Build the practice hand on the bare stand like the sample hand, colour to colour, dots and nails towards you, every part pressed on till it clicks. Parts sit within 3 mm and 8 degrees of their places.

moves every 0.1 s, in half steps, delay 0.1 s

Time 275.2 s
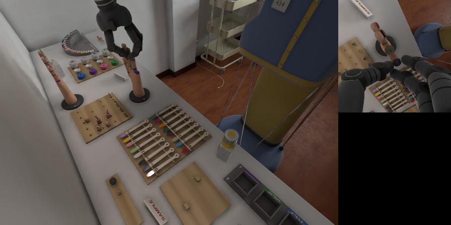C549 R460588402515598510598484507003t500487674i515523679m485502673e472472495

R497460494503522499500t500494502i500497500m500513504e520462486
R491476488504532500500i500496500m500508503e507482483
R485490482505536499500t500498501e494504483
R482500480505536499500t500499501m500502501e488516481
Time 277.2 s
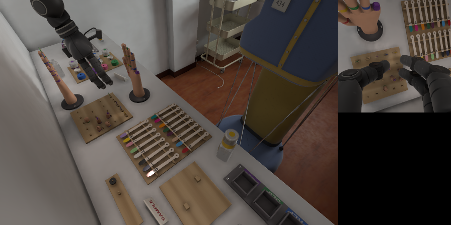C549 R436602378529595492533482407018t500479677i515520678m485519678e461492480

R478540474499536497500e485548498
R476540474498536496500
R477540475498538496500e484560507
R478540478499538497500e485564510
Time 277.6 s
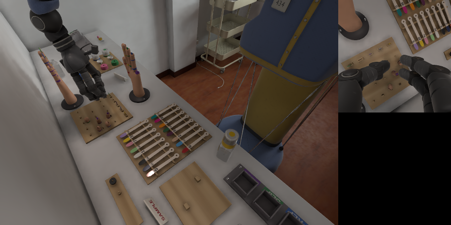C549 R430611372529595485505483402018t500479677i515520678m485519678e458501479

R480540479499538497500e487562511
R481542477497538498500e490554510
R483542481497536498500
R487540483497536498500
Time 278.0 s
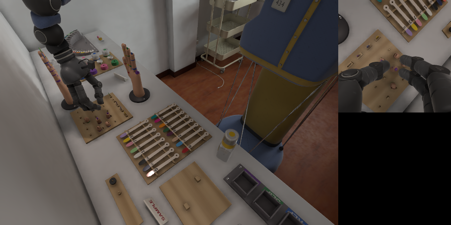C549 R425621367526594477477482404018t500479677i515520678m485520678e455513481

R491536488497534498500
R495528493497526498500
R499514497498516499500
hold
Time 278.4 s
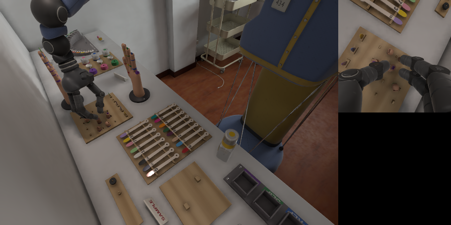C549 R422629364522593469454482413018t500479677i515520678m485520678e454522485

hold
hold
R503508499
R503518499
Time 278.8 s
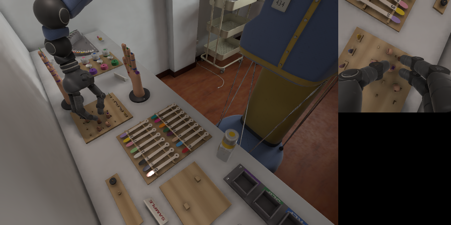C549 R422630364521593468452482414018t500479677i515520678m485520678e454523486

R503526499
R502528501
R502520501
R503510499
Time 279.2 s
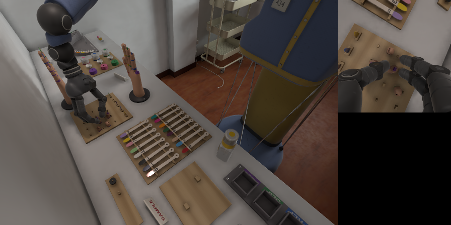C549 R422636364521593468452482414018t500479677i515520678m485520678e454526485

hold
hold
Rt500504500i500496500m500496500
Rt500505500i500495500m500495500
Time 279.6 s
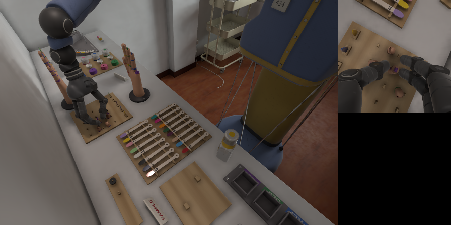C549 R422637364521593468452482414018t500479677i515520678m485520678e454527485

Rt500505500i500495500m500495500
R503498499t500505500i500495500m500495500
Rt500500499i500495500m500500499
Ri500495500
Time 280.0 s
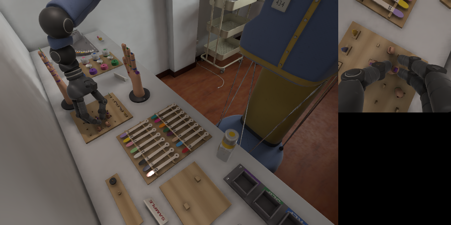C549 R422637364521593468452482414009t500484677i515514678m485516679e454527485

Rt500499500i500494500
Rt500503499i500499499m500498499
Rt500505499i500499499m500496500
Ri500500499
